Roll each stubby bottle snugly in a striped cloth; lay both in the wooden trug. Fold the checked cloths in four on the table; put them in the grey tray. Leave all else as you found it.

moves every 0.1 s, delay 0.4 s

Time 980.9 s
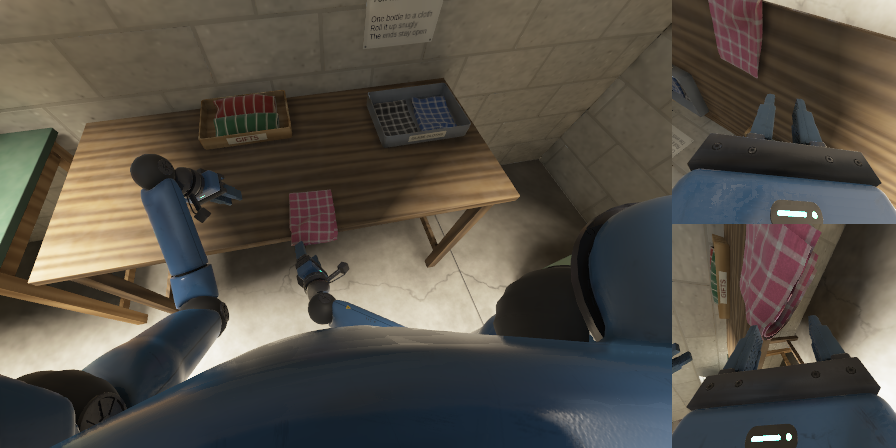C562 R483699329474547584550581471066e570655248 L434661354535588533411542484027e438648268

R507503507497511511500 L499493494502498506500
R507502505497510509500 L499494495502498505500
R505501504498507506500 L499496497502499503500
R503501503499504504500 L500498498501500502500
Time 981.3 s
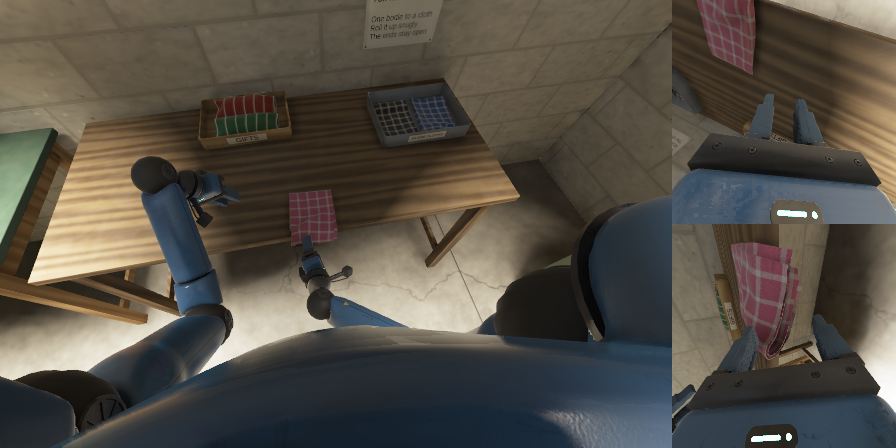C562 R487701333482548586527586457077e568656249 L433658351525589538407533482030e440650265

L500499499
hold
hold
R499500504500500500503
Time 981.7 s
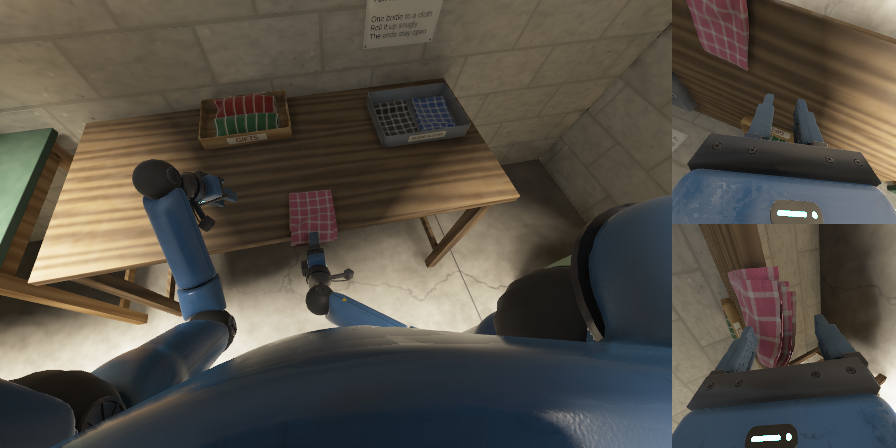C562 R490702336488549586509587451081e566656249 L432655349517589542406527481030e442651263

R498499510500500500506
R497499517
R496499521500500500503
R496500523
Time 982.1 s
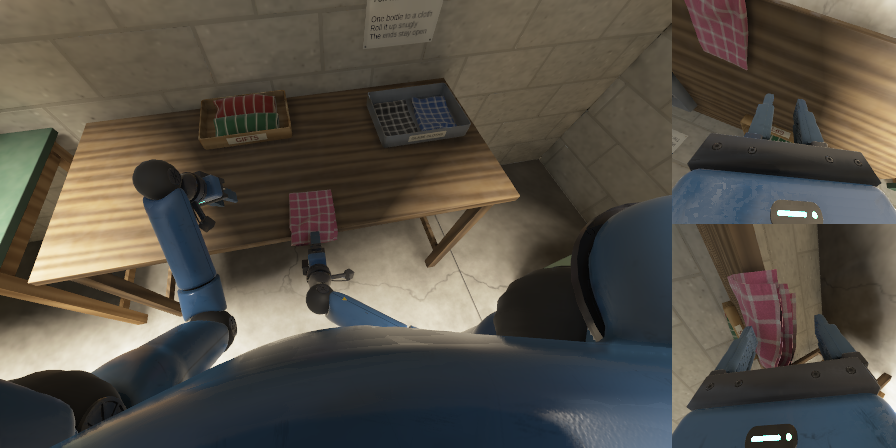C562 R490702336489550586506587451081e566656249 L432655348516589542405526481030e442651263

R496499522
R497497515
R499495507500500500492
R500495500
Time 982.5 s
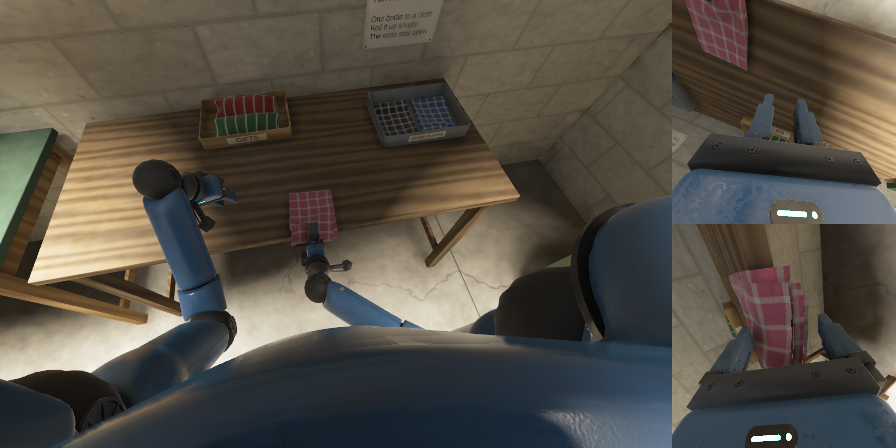C562 R488702344489550586506587451090e562656251 L432655348516589542405526481030e442651263

R501495495
R501495493
R501495492500500500492
R501495492
